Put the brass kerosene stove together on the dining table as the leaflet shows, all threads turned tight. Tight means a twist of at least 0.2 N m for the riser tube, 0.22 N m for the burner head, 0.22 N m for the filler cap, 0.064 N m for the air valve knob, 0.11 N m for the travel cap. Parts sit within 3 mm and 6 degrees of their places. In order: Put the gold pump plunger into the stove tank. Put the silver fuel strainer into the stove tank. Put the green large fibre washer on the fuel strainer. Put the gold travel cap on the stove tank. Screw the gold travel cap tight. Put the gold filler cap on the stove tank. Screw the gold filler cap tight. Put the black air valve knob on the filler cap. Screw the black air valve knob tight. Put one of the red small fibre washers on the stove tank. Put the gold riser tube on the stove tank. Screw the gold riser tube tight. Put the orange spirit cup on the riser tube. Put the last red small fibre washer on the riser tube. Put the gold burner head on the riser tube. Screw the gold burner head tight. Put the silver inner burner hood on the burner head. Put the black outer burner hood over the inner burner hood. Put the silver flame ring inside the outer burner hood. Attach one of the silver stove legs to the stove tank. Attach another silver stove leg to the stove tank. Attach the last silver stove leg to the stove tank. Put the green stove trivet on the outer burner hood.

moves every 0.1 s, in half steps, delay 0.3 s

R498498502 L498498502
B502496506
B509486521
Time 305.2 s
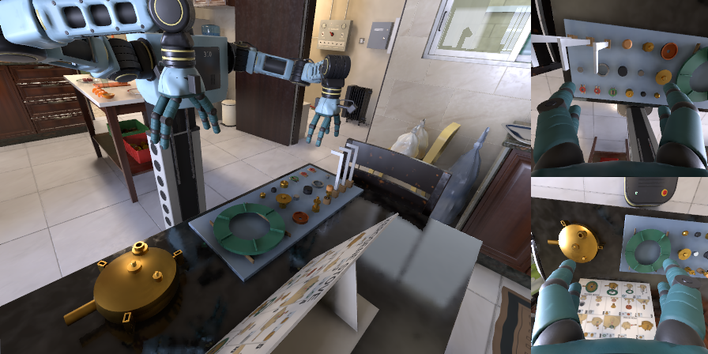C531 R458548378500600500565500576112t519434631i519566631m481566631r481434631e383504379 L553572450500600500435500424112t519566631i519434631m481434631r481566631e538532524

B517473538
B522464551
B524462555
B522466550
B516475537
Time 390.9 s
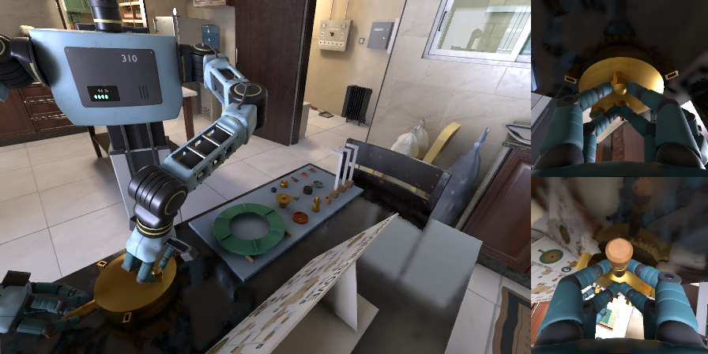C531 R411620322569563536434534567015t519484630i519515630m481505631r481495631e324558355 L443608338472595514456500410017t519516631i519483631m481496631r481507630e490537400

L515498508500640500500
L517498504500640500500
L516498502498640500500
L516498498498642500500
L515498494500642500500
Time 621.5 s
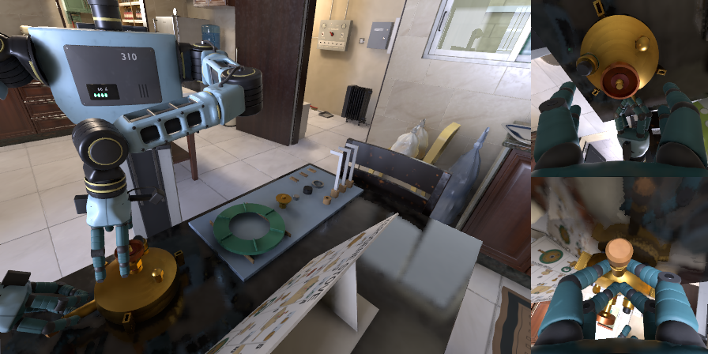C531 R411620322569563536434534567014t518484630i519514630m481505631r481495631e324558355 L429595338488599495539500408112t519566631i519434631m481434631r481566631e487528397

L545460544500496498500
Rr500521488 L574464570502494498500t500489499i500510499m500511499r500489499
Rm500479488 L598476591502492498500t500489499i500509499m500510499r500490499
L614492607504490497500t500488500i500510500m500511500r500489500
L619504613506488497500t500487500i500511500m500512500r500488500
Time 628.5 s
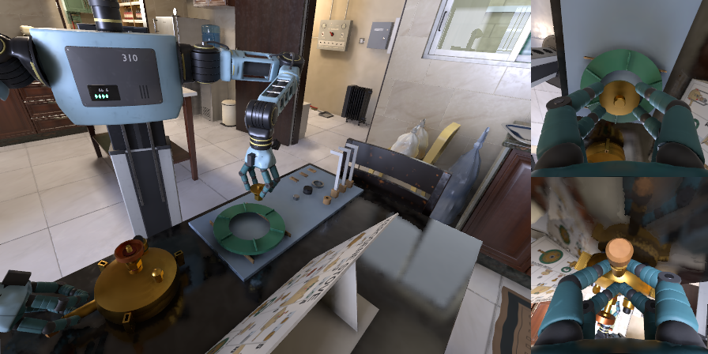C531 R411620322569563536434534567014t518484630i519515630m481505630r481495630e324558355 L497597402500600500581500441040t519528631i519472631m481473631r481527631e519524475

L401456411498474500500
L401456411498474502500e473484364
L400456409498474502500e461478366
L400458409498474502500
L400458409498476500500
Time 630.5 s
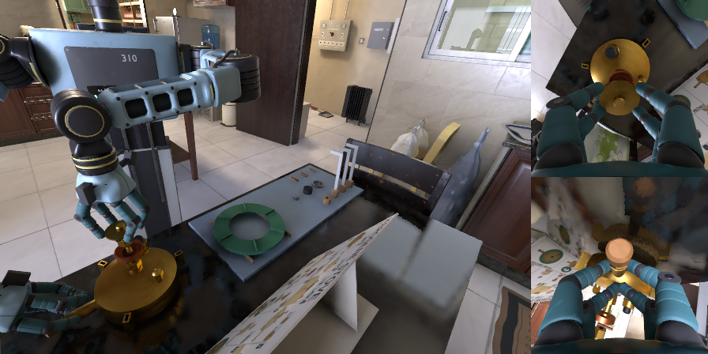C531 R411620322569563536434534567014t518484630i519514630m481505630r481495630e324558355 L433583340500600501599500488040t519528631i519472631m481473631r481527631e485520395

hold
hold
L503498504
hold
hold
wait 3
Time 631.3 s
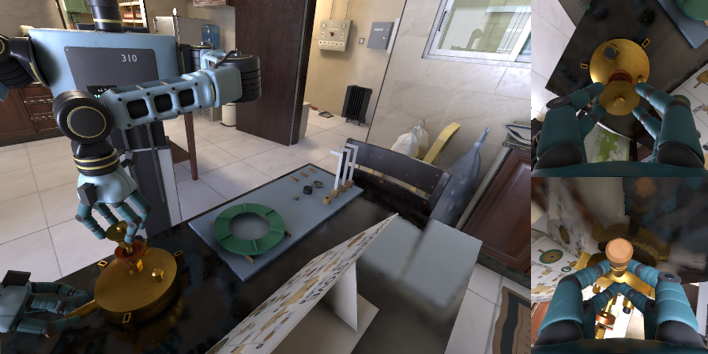C531 R411620322569563536434534567014t518484630i519514630m481505630r481495630e324558355 L433584340500600500599500488040t519528631i519472631m481473631r481527631e486521395

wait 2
L503502504
L503504504
L503508504
L502508502
L500510502
L500512502
L501514504
L501514504
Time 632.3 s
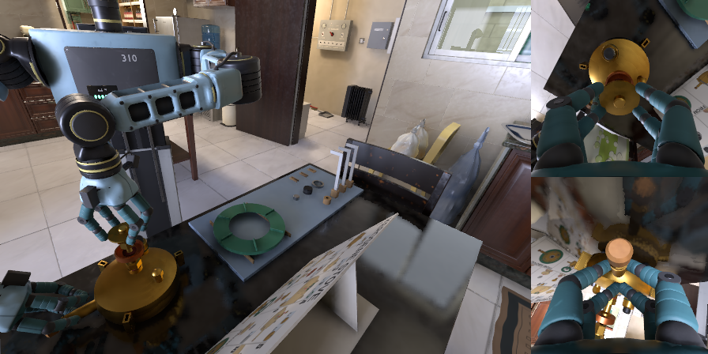C531 R411620322569563536434534567014t518484630i519514630m481505630r481495630e324558355 L433585340500600500599500488040t519528631i519472631m481473631r481527631e486521395

L501512504
L501506504498500500500
hold
L502498502500500500500
hold
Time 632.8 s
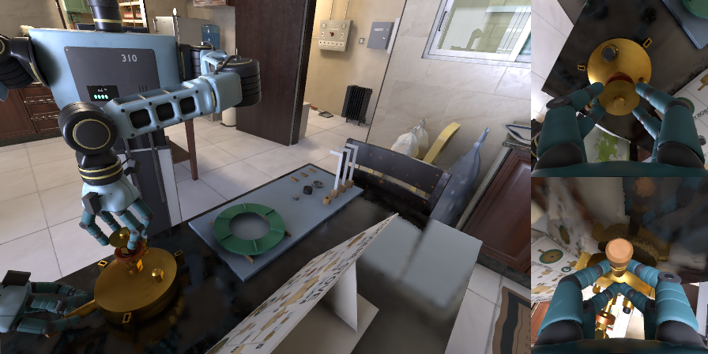C531 R411620322569563536434534567015t518484630i519514630m481505630r481495630e324558355 L433588340500600500599500488040t519528631i519472631m481473631r481527631e486523395

hold
hold
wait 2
L502498502498524500500m501510498r501491498
L502498502498552500500t499493498i501512497r501490497
L500498502500590500500i501512497r501490497
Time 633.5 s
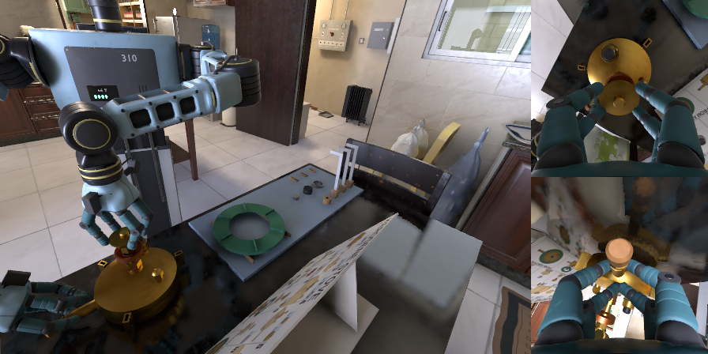C531 R411620322569563536434534567014t518484630i519514630m481505630r481495630e324558355 L433588340500600500599500488040t519528631i519472631m481473631r481527631e486523395

L500498502500620500500i501513497m501511498r501490498
Rt500514494r500522488 L501498504500640500500t500494499i501513497m501511497r501491498
L501498504500646500500
L501500504500648500500
L501498504500648500500
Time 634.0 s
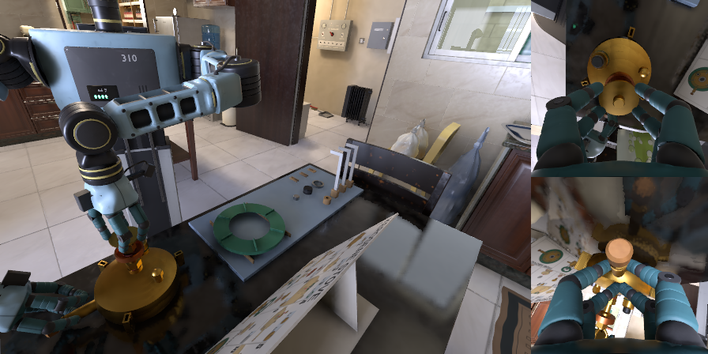C531 R411620322569563536434534567014t518484630i519514630m481505630r481495630e324558355 L433588340500600500579500439040t518527630i519471631m481472631r481526630e486523395

L501498504498648500500
Ri499480491 L503498504498648500500
L503498504498648500500
L503498504500648500500
L503498504500648500500
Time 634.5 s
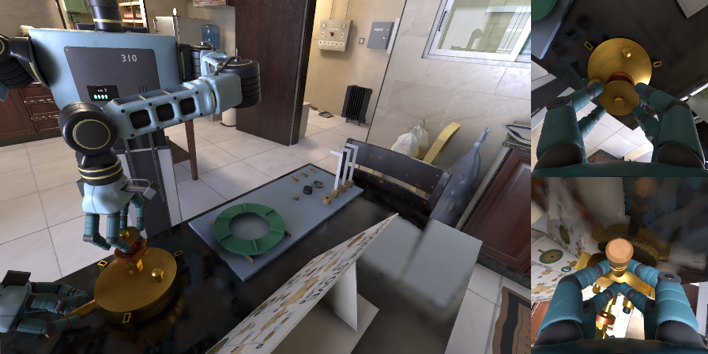C531 R411620322569563536434534567014t518484630i519514630m481505630r481495630e324558355 L433588340500600500483500401040t519528630i519472631m481473631r481527631e486523395

L503498504500648500500
L502498502500648500500
L502498502500648500500
L502498502500648500500
L502498502500648500500
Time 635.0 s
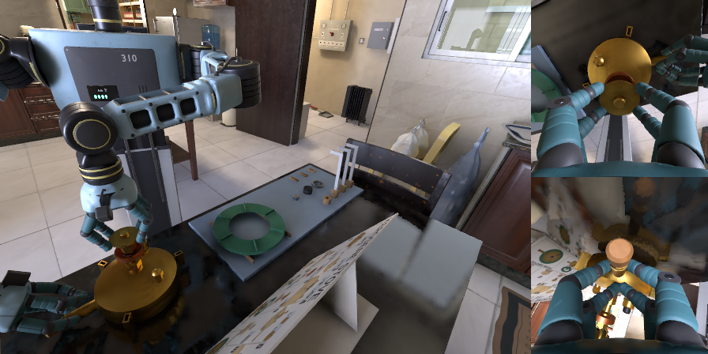C531 R411620322569563536434534567014t518484630i519515630m481505630r481495630e324558355 L433588341500600501405500469040t519528631i519472631m481473630r481527631e486523395

L502498502500648502500
L502498502500650502500
L502498502500650500500
L502498502498648500500
L502498502500648500500
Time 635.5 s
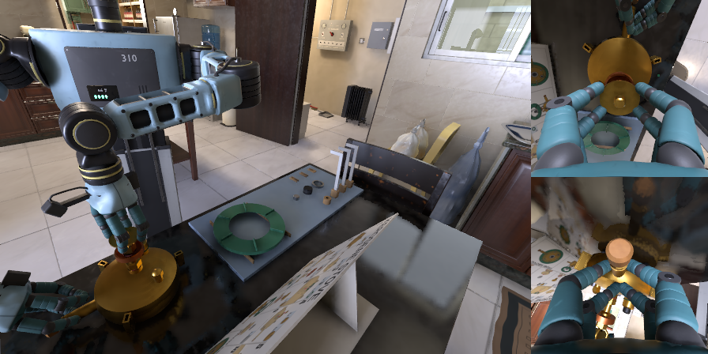C531 R411620322569563536434534567014t518484630i519515630m481505630r481495630e324558355 L433588341500600501428500570040t519528631i519472631m481473630r481527631e486524395

L502498502500644500500
L502498502500624500500
L502500502500598500500t500495499i501509498m501507499r501492498
Ri499479490 L502500502500564500500t500498500i500503500m500502500r500497500
L502500502500536500500t500501500i500499500m500499500r500501500
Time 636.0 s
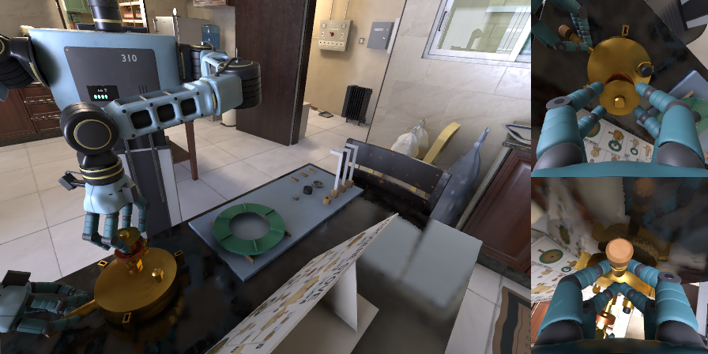C531 R411620322569563536434534567014t518484630i519515630m481505630r481495630e324558355 L433588340500600500527500596040t519528631i519472631m481473630r481527631e486524396

L502500502500510500500t500503500i500497500m500497500r500503500
L500500502500492500500t500504500i500497500m500497500r500504500
L501500504500468500500
L499498504500444500500m500498500
L499498504500410500500
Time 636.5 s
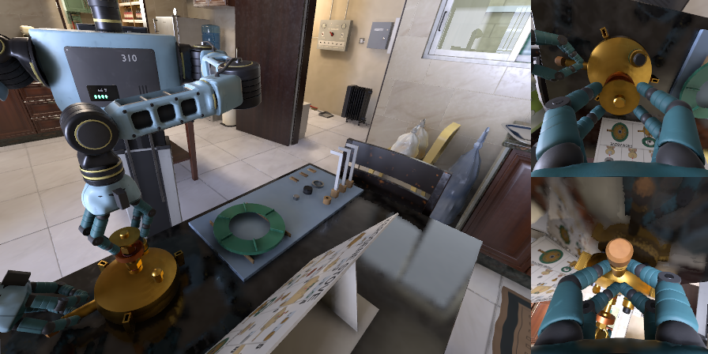C531 R411620322569563536434534567014t518484630i519515630m481505630r481495630e324558355 L434589340500600500560500580045t519530631i519469631m481471631r481529631e486524396

L499498504500382500500m500498500r500501500e495494497
L501498504500364500500i500499500r500501500
L500498502500356500500
L500498502500354500500r500501500
L500500502500352500500m500499500
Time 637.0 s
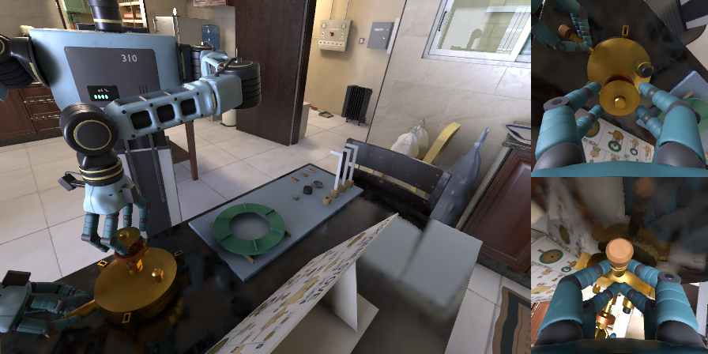C531 R411620322569563536434534567014t518484630i519515630m481505630r481495630e324558355 L433589340500600500507500600048t519533631i519468631m481469631r481532631e486524395

L501500504500352500500
Ri499479490 L501500504500354498500
Ri499479490 L501498504500354498500
Ri499479490 L501498504500354498500
Ri499479490 L500498502498352500500
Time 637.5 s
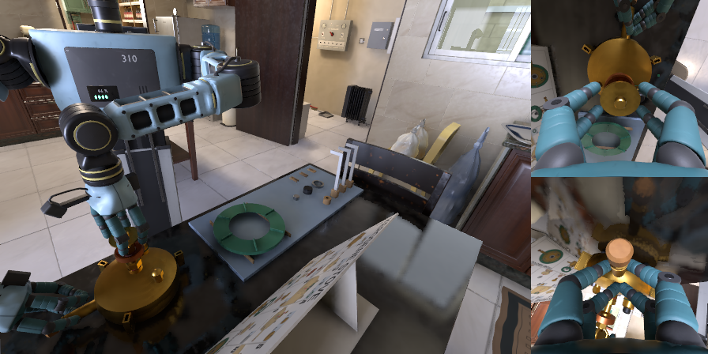C531 R411620322569563536434534567014t518484630i519515630m481505630r481495630e324558355 L433589340500600501416500554049t519533631i519467631m481468631r481532631e486523395

Ri499479490 L500498502498352500500
Ri499479490 L500498502500354500500
Ri499479490 L501500504500354500500
Ri499479490 L501500504500354500500
Ri499479490 L501500504500352500500
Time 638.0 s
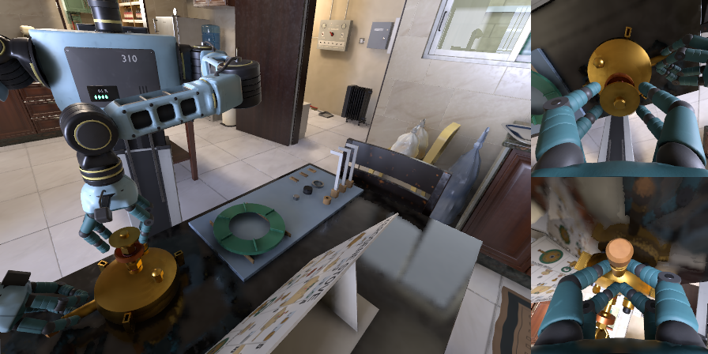C531 R411620322569563536434534567014t518484630i519515630m481505630r481495630e324558355 L433588340500600500413500451049t519533631i519467631m481468631r481532631e486523395

Ri499479490 L500498502500352500500
Ri499479490 L500498502500352500500
Ri499479490 L500498502500354500500
Ri499479490 L501498504500354500500e498494498
Ri499479490 L501498504500354500500
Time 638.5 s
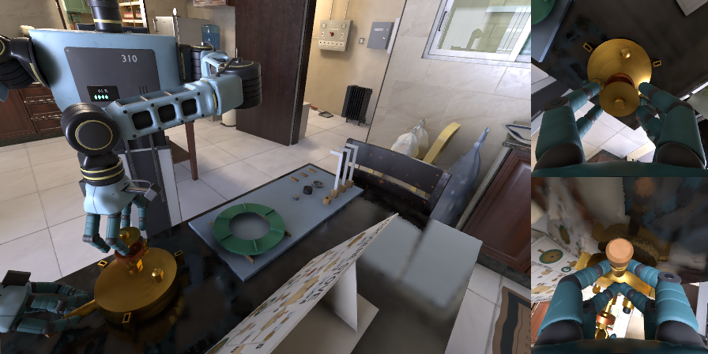C531 R411620322569563536434534567014t518484630i519515630m481505630r481495630e324558355 L433589340500600500502500400049t519533631i519467631m481468631r481532631e486524396

Ri499479490 L500500502500354500500
Rt501513495i499479490 L500500502500352500500
Ri499479490 L500500502500356500500
Ri498479490 L500498502500376500500
Rt500513495i499479490 L500498502500404500500t499495500i500505500m500505500r500495500
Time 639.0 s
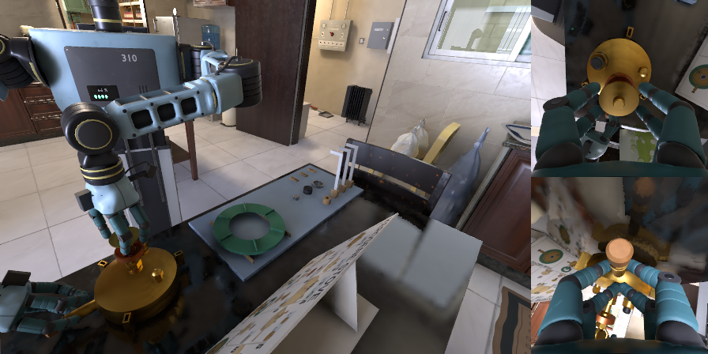C531 R411620322569563536434534567014t518484630i519515630m481505630r481495630e324558355 L433589340500600500589500454049t519533631i519467631m481468631r481532631e486523396

Ri499479490 L501498504500438500500
Ri499479490 L501498504500464500500t500495500i500505500
Ri499479490 Lt500500501i500500499m500504500r500495500
Lt500498500i500504499r500497500
Lt500495499i500510498m500508499r500492499
